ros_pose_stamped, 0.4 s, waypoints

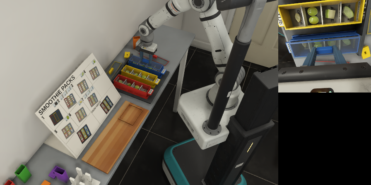R 457 259 939, 0 1 -100, 76 65 0, 43. Base. Camera -616 748 2003, 61 -25 -75, -38 -92 0
pose: {position: {x: 0.4574, y: 0.2590, z: 0.9386}, orientation: {x: -0.418, y: -0.909, z: -0.003, w: 0.001}}
gripper: {position: 0.0428}
base: {forward: 0.0000, left: 0.0000, turn_left: 0.000}

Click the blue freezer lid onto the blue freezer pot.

pose: {position: {x: 0.4585, y: 0.2591, z: 0.9284}, orientation: {x: -0.418, y: -0.909, z: -0.003, w: 0.001}}
gripper: {position: 0.0303}
